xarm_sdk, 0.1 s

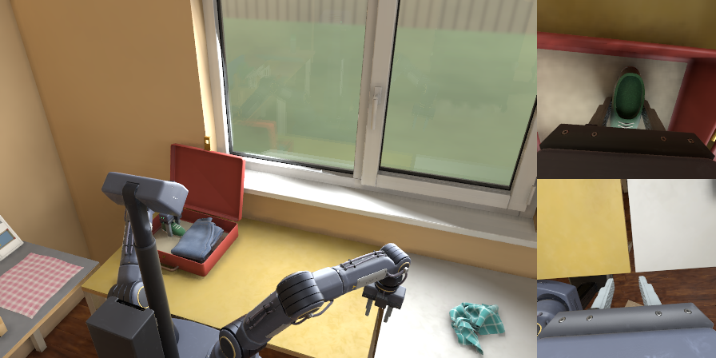R 279 -541 203, 0 10 -100, 1 -100 -10, 44. L 593 415 18, 0 0 -100, 100 -3 0, 51. Base. Camera -674 -630 1245, 78 35 -52, 39 -92 -3
right.set_servo_cartesian([278.7, -541.1, 203.0, -174.3, -0.1, 0.3])
right.set_gripper_position(339)
left.set_servo_cartesian([593.3, 415.2, 17.8, -179.9, -0.2, 88.2])
left.set_gripper_position(395)
base.move(0.0, 0.0, 0.0)

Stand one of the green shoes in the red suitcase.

right.set_servo_cartesian([278.8, -541.3, 202.9, -174.3, 0.0, 0.3])
left.set_servo_cartesian([593.3, 415.0, 17.2, -180.0, -0.2, 88.2])
left.set_gripper_position(511)
base.move(0.2, 0.0, 0.0)
